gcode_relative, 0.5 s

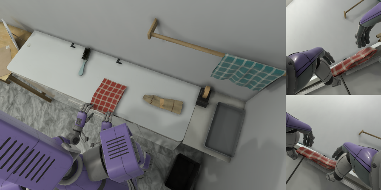R 352 -85 800, 76 -30 -58, 49 -32 81, 58, tips 15 11 124, 21 83 126, 4 83 126, -13 84 122. L 443 9 798, 59 -57 -58, -49 32 -81, 59, tips 15 -10 125, 21 -83 126, 4 -83 125, -13 -84 121. Base. Camera -37 -299 1965, 37 -4 -93, -33 -94 -8

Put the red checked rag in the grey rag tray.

T1 G91 G1 X6.6 Y-3.5 Z-0.5 A-0.2 B0.1 C0.0 S57.8
T2 G91 G1 X8.0 Y-3.1 Z-2.9 A0.0 B0.0 C0.0 S58.6
